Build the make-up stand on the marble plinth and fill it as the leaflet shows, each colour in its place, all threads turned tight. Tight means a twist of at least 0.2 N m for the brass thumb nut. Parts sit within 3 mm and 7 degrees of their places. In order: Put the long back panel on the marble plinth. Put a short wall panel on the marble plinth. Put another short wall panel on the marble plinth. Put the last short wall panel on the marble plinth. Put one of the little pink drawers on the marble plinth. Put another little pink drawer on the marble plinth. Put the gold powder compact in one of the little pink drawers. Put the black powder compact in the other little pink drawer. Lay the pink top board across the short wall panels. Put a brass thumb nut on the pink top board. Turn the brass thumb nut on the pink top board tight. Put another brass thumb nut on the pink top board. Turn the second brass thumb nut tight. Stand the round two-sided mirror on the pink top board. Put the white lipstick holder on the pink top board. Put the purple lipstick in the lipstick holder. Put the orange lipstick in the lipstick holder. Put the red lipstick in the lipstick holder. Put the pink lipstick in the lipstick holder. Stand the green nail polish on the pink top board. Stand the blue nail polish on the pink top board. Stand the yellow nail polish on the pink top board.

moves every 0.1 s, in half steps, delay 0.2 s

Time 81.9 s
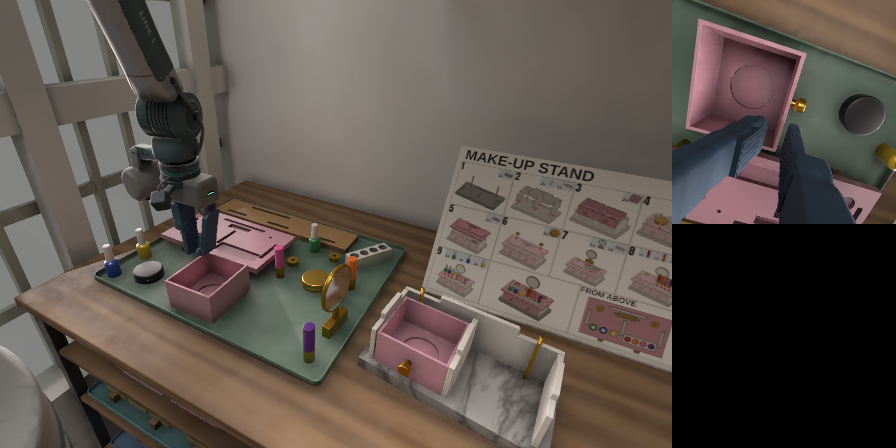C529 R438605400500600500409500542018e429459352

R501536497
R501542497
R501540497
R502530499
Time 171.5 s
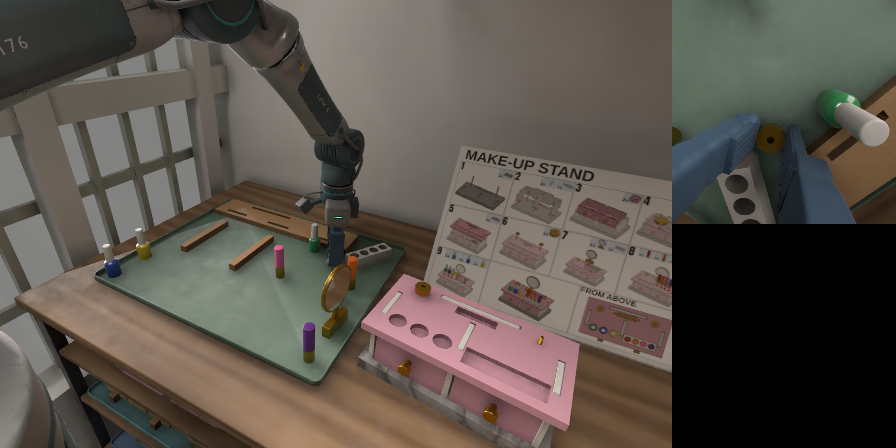C529 R505623424500600499496501600025e464497364

hold
R498490500
R500476498500498500500
R506448490500490500500
R517424477500478500500
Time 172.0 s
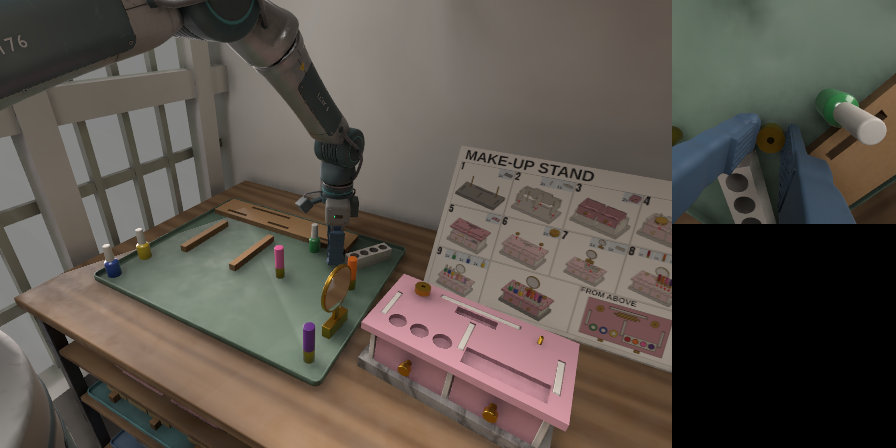C529 R505622424500600500496500600024e464497364

R533412458500456500500
R550416437498436502500
R565430422498420502500
R572446413500410500500
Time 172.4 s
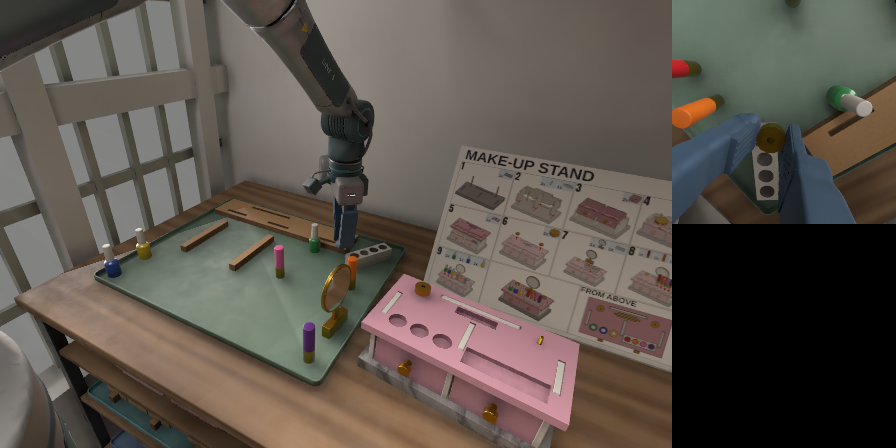C529 R510607418500600500474500597024e464486359

R577462409500406500500
R576470409498404499500
R576476409499404499500
R577478410499402498500
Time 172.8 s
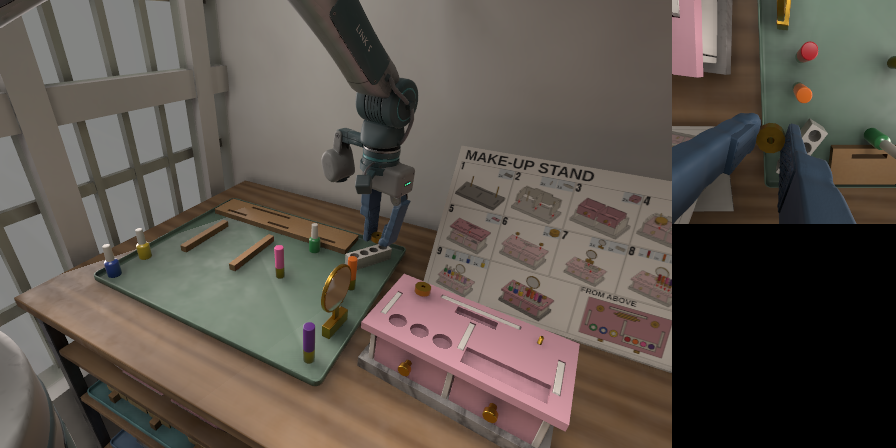C529 R525597401500600500422499563024e470476347

R578482409497402499500
R576486409498404499500
R576488410498404498500
R575490411500404498500
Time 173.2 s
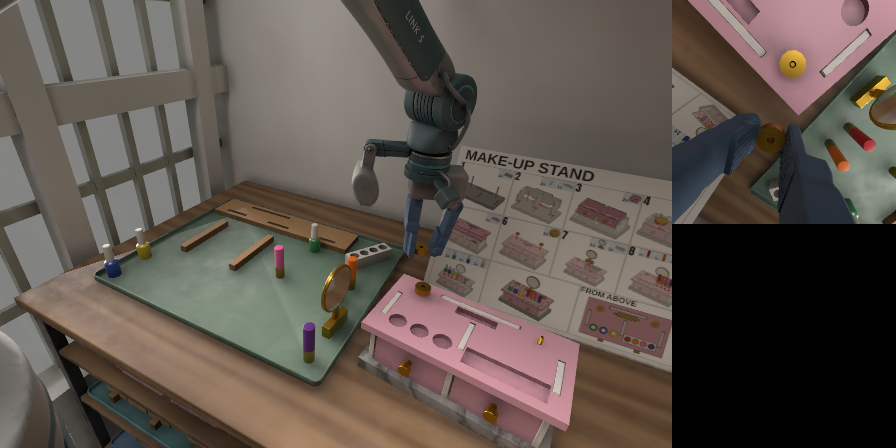C529 R540592383499600500400499499024e478473337

R574492410498402499500
R575494409498402499500
R576498409498402499500
R575504411499404499500
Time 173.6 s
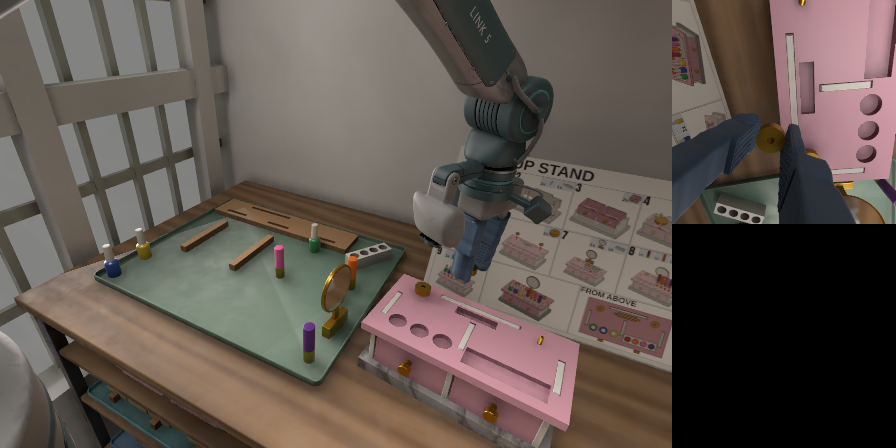C529 R556590365499600500423499436024e485474327

R572512415500408497500
R565520422499416498500
R547522440499436498500
R529520461500460498500
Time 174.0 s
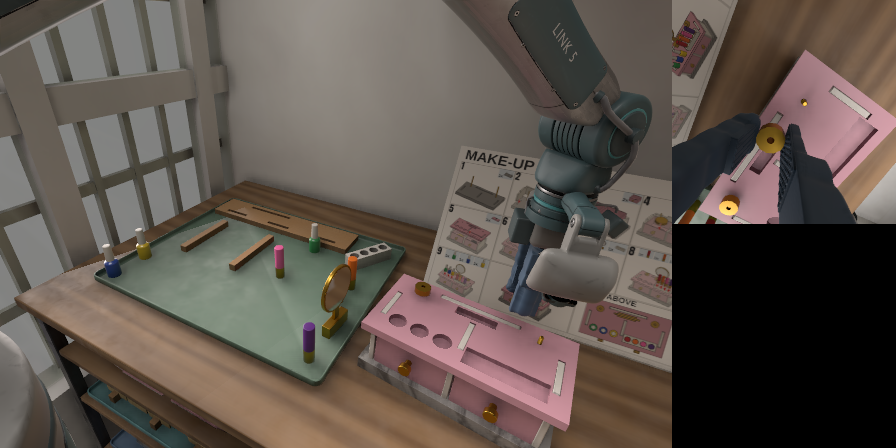C529 R571592347499600500478500402024e493480318

R511512482500480498500
hold
hold
hold
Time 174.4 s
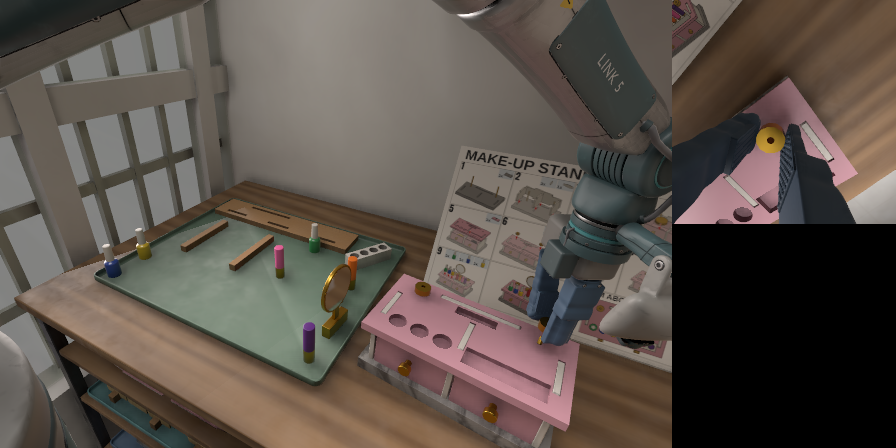C529 R577595340499600500504500400024e498485313

hold
hold
R496500502
hold
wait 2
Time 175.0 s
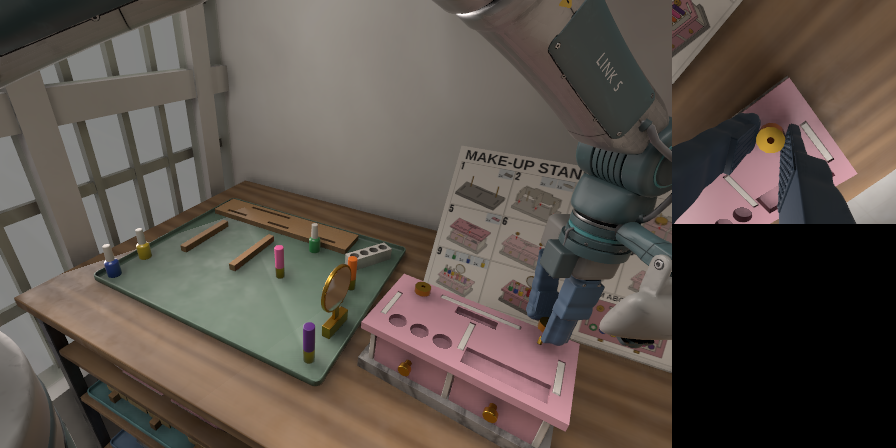C529 R577595340500600500504500400024e498485313

hold
R496504500
R496508500
R496512500498500498500
R496512498
R496512498
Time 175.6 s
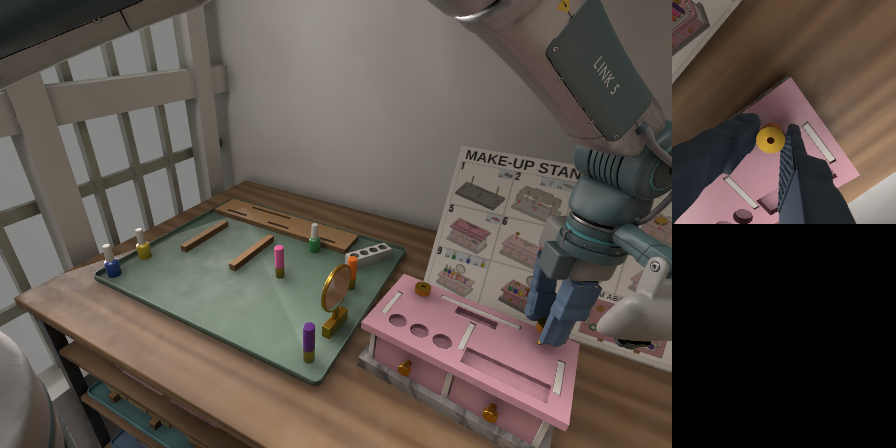C529 R577596340500600499504499400024e498485314

R498512498
R498512500
R498512500
hold
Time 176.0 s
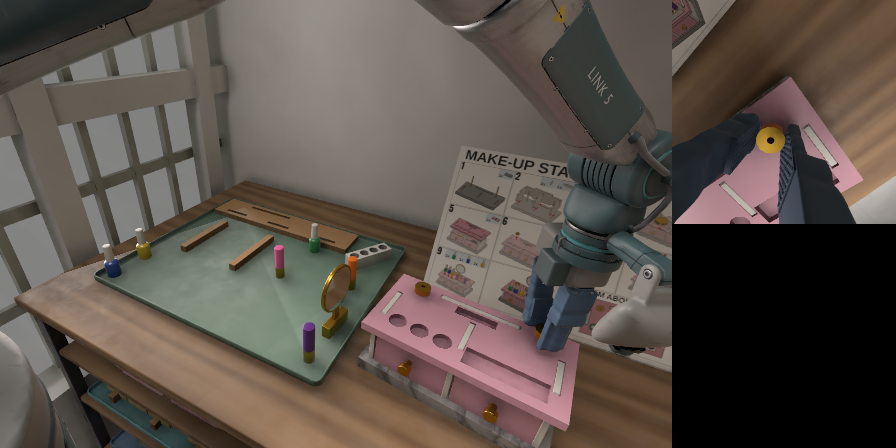C529 R576599340500600499504499400024e498486314

hold
R498500500500508500500
R494500500500548500500
R490500502500594500500
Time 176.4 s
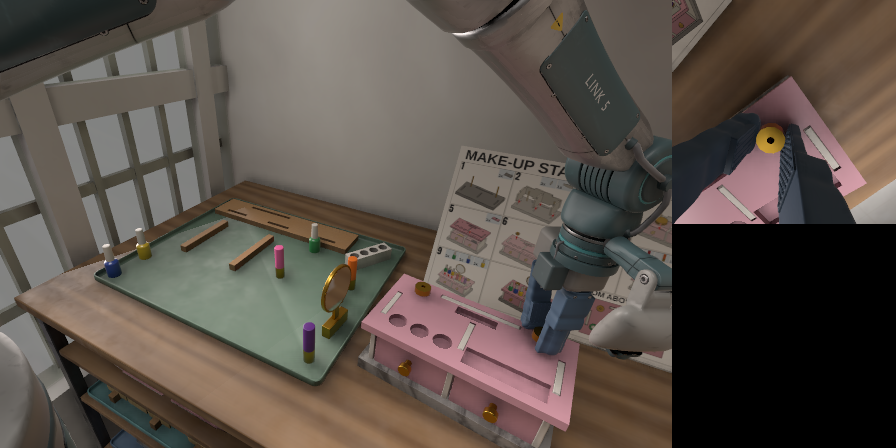C529 R576600340500600499504499400024e498487314

R486500505502620500500
R488500508502626499500
R489500510502626499500
R491500511502626499500
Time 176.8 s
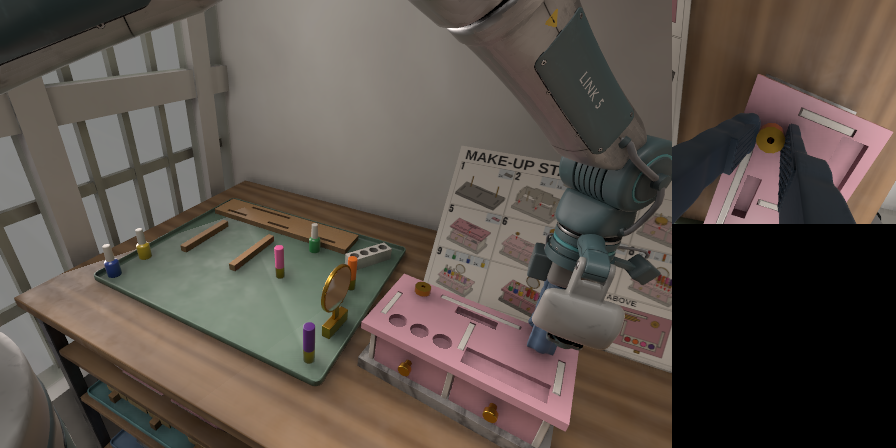C529 R574600341500600498443499418024e498486315

R494500511503626500500
R497500512503626499500
R500500512502624498500
R502500512502624500500
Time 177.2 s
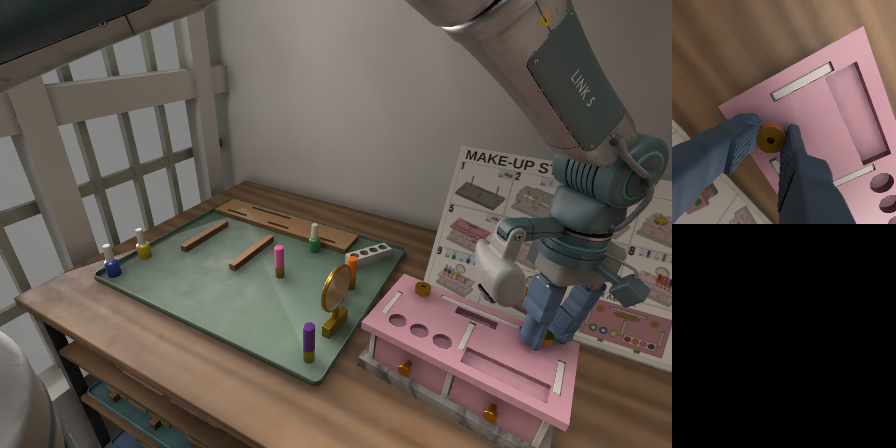C529 R573600343499600499400499492024e497486316

R505500511502624500500
R507500510502626499500
R511500507502626499500
R512500504501626498500
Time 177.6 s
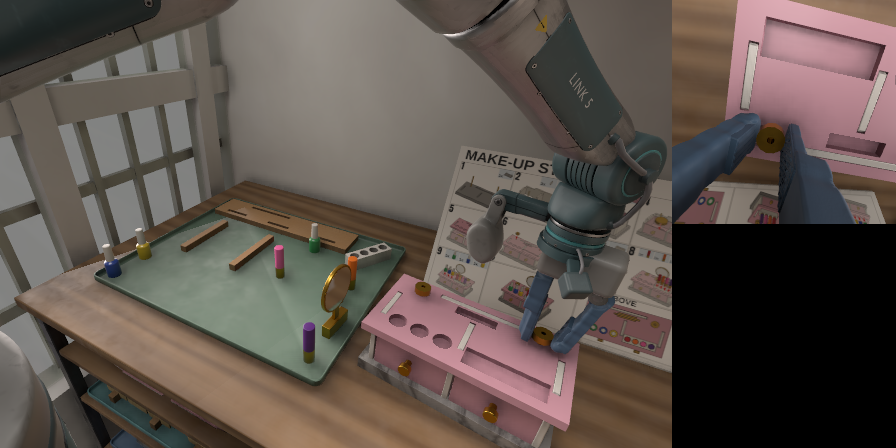C529 R574600345498600500430499571024e498487317

R511500501501624498500
R513500499500624498500
R512500496500624498500
R511500494500624498500
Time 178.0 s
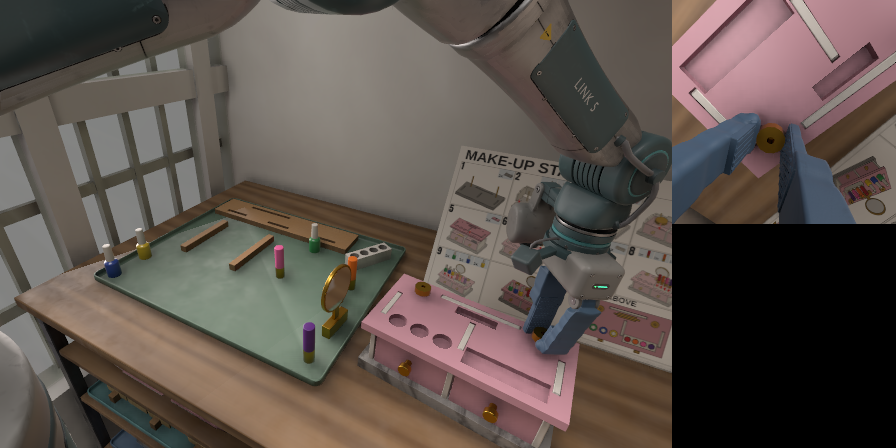C529 R577600346499600501511499599024e499490317

R508500490501624497500
R506500488500624497500
R503500487498624499500
R500500487500626500500
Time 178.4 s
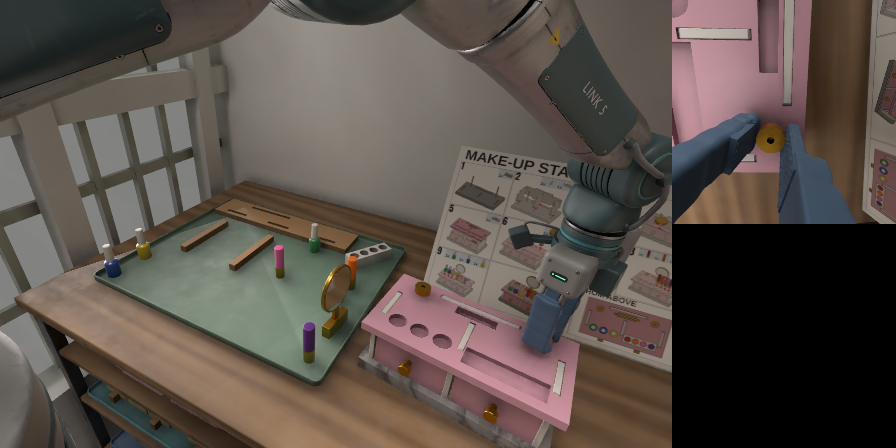C529 R579600345500600501583499555024e499491316

R497500487500626500500
R494500488500624500500
R492500489500622500500
R492500491500612500500
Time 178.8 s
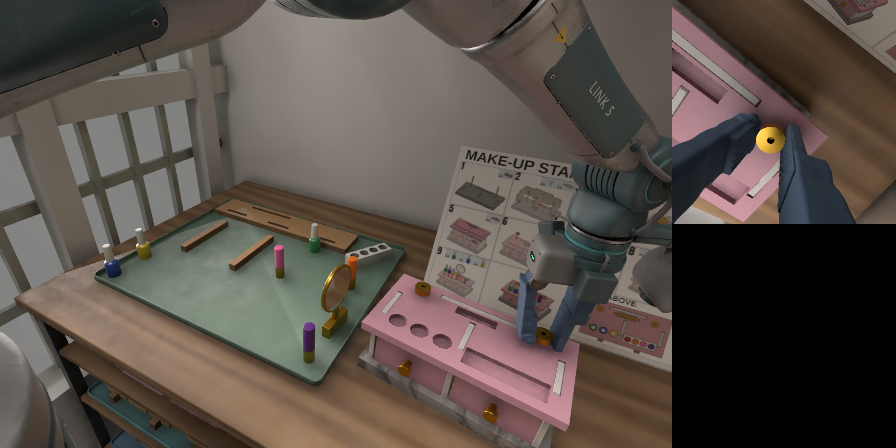C529 R579600342501600500596499471024e500490315

R494500495500572500500
R497500497500530500500
hold
hold
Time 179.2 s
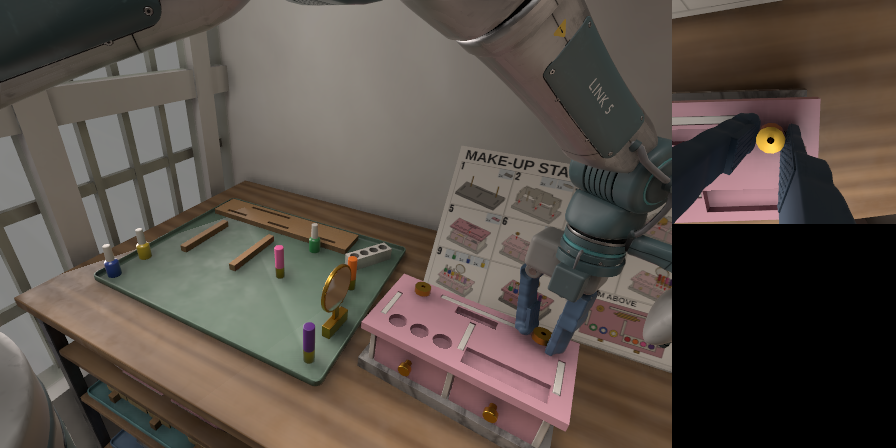C529 R578600341501600499559499419024e499488314

R498500499
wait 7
R498500499500500500510
R498500499500500500508
hold
hold
hold
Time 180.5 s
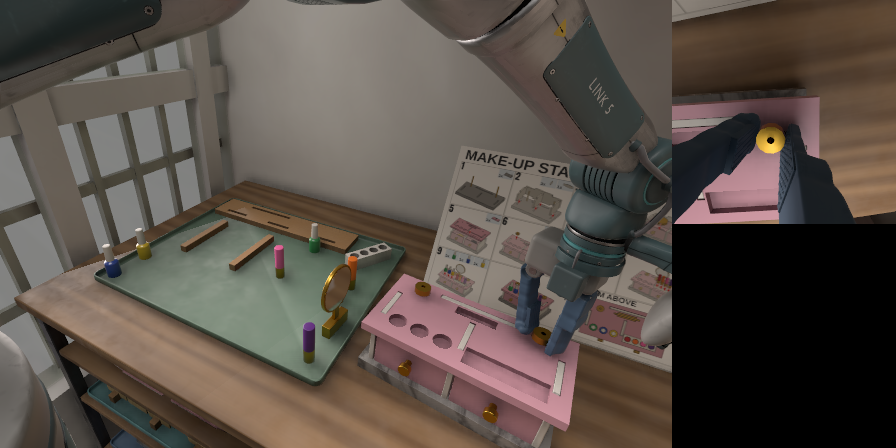C529 R578600341501600499558499418026e499488314

R499500502500468500500
R506500505500420500500
R508500509500386500500
R506500513500376500500
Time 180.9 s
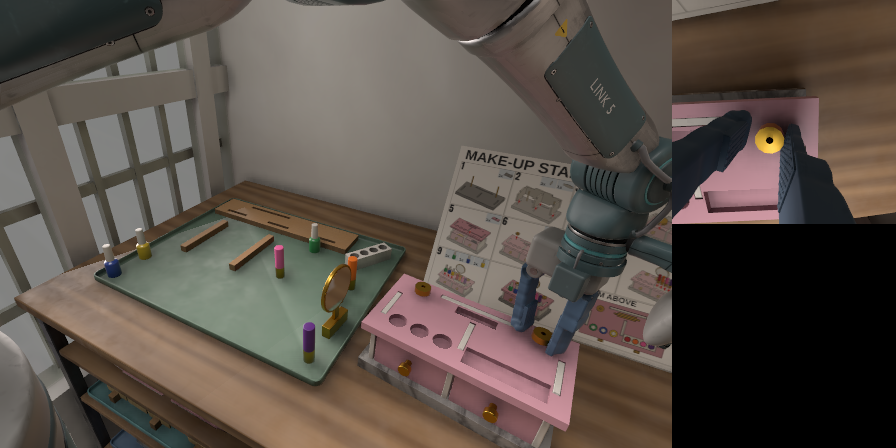C529 R578600341501600499564499423033e499489314

R501498515500376500500
R498500515498376501500
R493500514498376500500
R489500514500374500500
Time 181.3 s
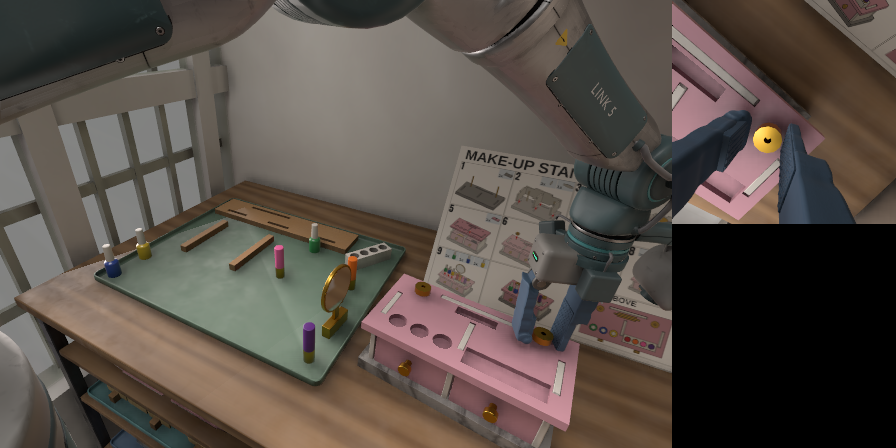C529 R580600343500600500600500495033e500491315

R486500512500374500500
R486500510500376500500
R484500506500376500500
R483500503500376500500
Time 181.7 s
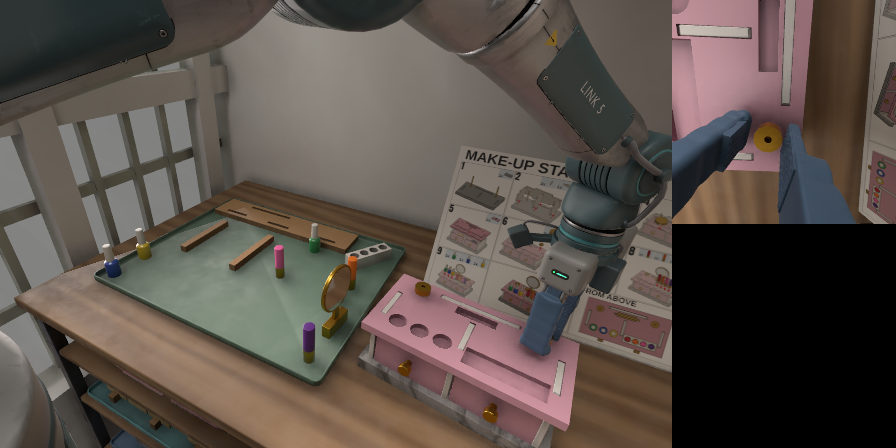C529 R579600346500600499567500574033e499491317

R481500500500376500500
R482500495500376500500
R483500492500374500500
R485500490500374500500
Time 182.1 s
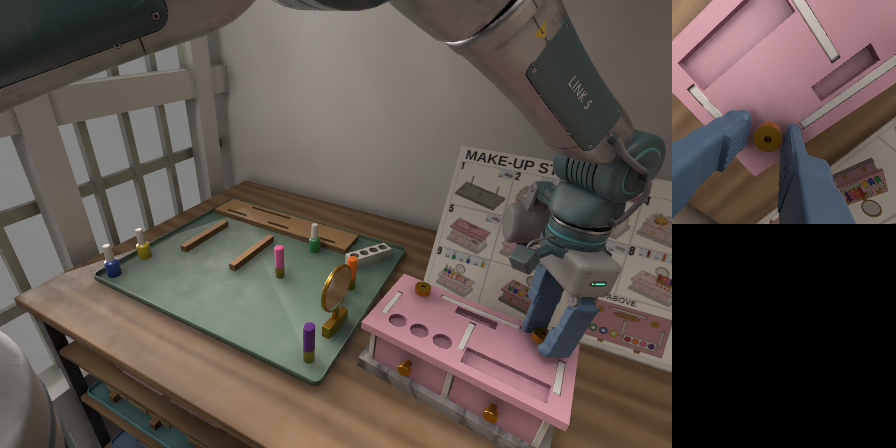C529 R576600347500600500486500599033e498489317

R487498487500376500500
R490500484499376499500
R492500484497376499500
R495500485498376501500
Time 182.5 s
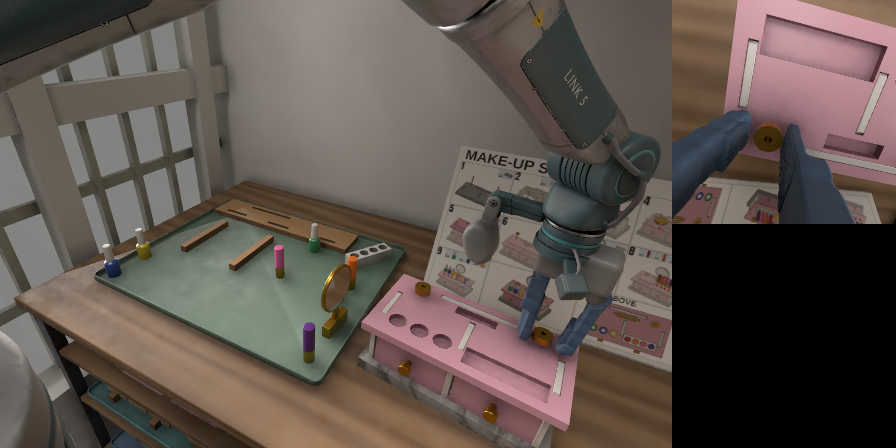C529 R573600345500600501415500552033e497485316

R500500484500376500500
R504500484500374500500
R506500487498374499500
R509500489498376499500
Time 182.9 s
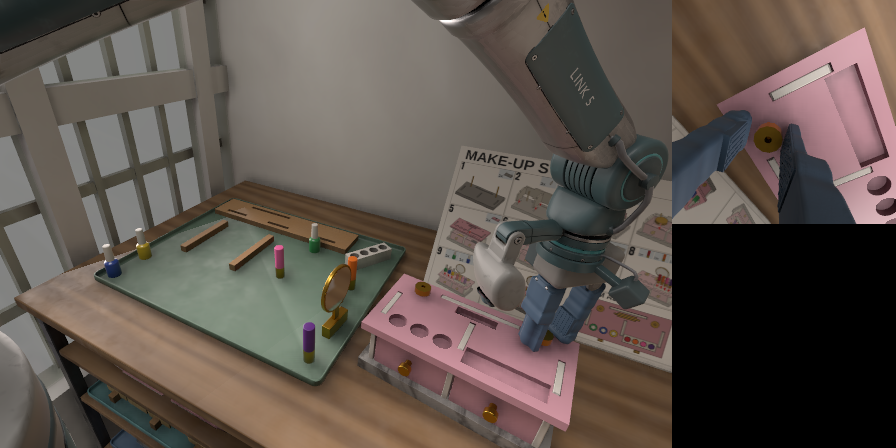C529 R573600342500600500405500468033e497484315

R511500491499376499500
R512500497500376500486
R509502501500406500500
R502502502500452500500
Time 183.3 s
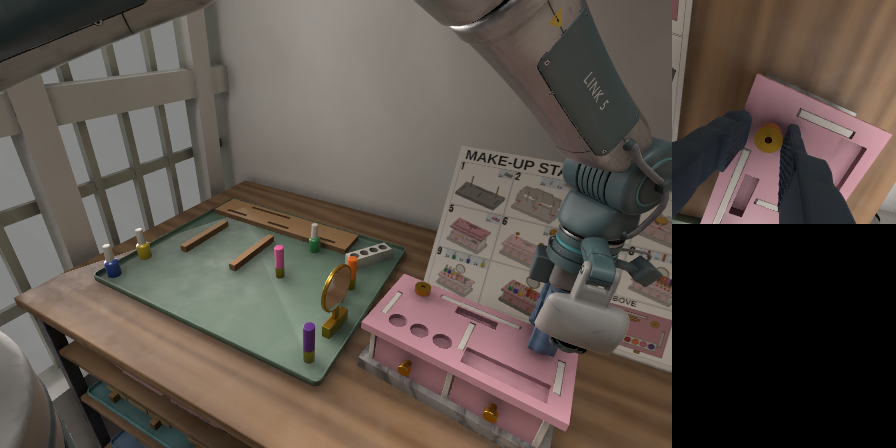C529 R575600340500600500464500407033e498486314

hold
hold
R494500500500532498500
R488500501502580498492
